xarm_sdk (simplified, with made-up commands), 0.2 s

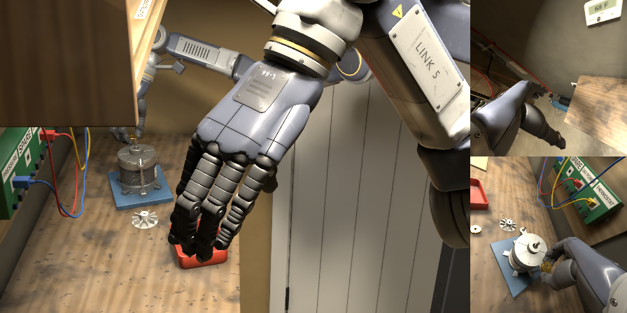R 431 -612 974, -1 0 -100, 93 36 -1, 18, tips 14 30 124, 24 63 125, 6 63 125, -10 40 66, -21 39 59. L 627 278 1352, 4 -8 -100, -93 -36 -1, 96, tips 15 12 123, 21 -106 124, 4 -106 125, -13 -107 122, -28 -104 102. Base. Camera 850 722 1678, -40 -78 -48, -89 46 0
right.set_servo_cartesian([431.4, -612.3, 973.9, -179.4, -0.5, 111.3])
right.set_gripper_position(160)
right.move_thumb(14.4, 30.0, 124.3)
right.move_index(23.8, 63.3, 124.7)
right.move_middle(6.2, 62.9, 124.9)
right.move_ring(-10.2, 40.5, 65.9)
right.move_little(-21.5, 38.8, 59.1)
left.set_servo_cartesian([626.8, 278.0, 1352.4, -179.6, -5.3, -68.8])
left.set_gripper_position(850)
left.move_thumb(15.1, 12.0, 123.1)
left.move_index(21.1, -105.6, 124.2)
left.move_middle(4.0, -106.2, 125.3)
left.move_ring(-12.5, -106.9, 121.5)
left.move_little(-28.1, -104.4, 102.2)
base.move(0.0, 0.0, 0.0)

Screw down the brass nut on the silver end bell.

right.set_servo_cartesian([431.9, -611.1, 973.9, -179.3, 0.0, 84.6])
right.set_gripper_position(16)
right.move_thumb(15.6, 41.2, 121.2)
right.move_index(23.5, 59.2, 124.1)
right.move_middle(5.8, 58.3, 122.9)
right.move_ring(-10.2, 40.5, 63.3)
right.move_little(-20.3, 38.8, 56.5)
left.set_servo_cartesian([626.1, 277.9, 1352.9, -179.6, -5.4, -68.8])
base.move(0.0, -0.1, 0.0)
